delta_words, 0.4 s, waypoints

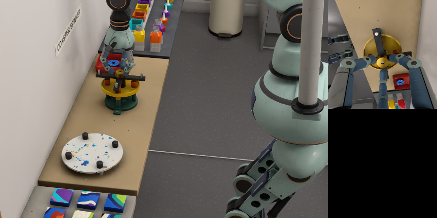R -122 908 1517, -1 100 -1, -69 -1 73, 38, tips 0 -27 146, 24 12 146, -23 15 146. Base. Camera 1840, 1 57 82, 100 -2 0

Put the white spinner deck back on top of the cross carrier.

R left 13 up 37 near 63 tipaway 0 open 3t500498500i501502500m499500500 B500500500
